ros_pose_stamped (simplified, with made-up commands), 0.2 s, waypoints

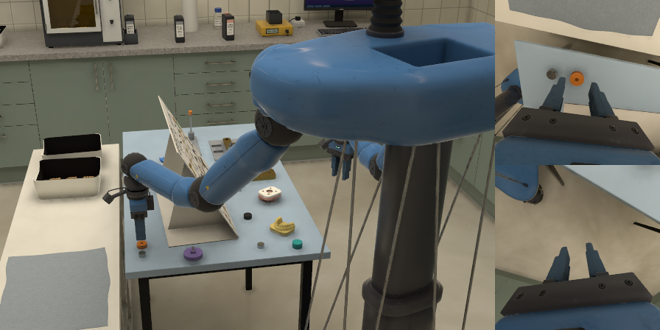R 600 -308 106, 0 0 -100, 94 34 0, 33. L 611 404 54, 0 0 -100, 97 -26 0, 46. Base. Camera -1047 835 1065, 82 -39 -42, -43 -90 0
right_pose: {position: {x: 0.5999, y: -0.3078, z: 0.1063}, orientation: {x: -0.574, y: -0.819, z: -0.001, w: 0.001}}
right_gripper: {position: 0.0329}
left_pose: {position: {x: 0.6107, y: 0.4043, z: 0.0537}, orientation: {x: -0.793, y: -0.609, z: 0.002, w: 0.000}}
left_gripper: {position: 0.0457}
base: {forward: 0.0000, left: 0.0000, turn_left: 0.000}

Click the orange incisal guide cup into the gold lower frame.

right_pose: {position: {x: 0.5997, y: -0.3078, z: 0.1064}, orientation: {x: -0.574, y: -0.819, z: -0.001, w: 0.001}}
left_pose: {position: {x: 0.6101, y: 0.4047, z: 0.0473}, orientation: {x: -0.793, y: -0.609, z: 0.002, w: 0.000}}
base: {forward: 0.0000, left: 0.0002, turn_left: 0.000}
